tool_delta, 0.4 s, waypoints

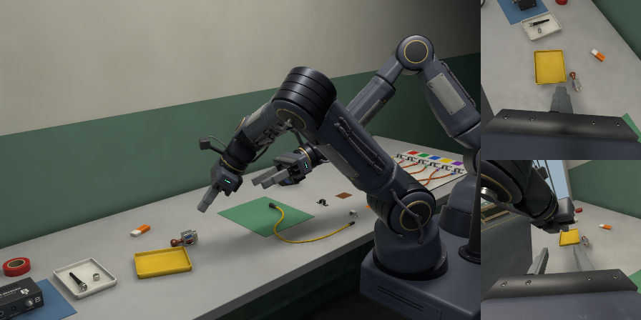R 44 449 1201, -85 32 -42, -37 20 91, 50. L -103 491 1151, -57 82 -1, -9 -5 100, 0. Camera 1428, -1 31 95, 100 2 0

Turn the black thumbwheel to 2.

R500500500 L500505508502498498529
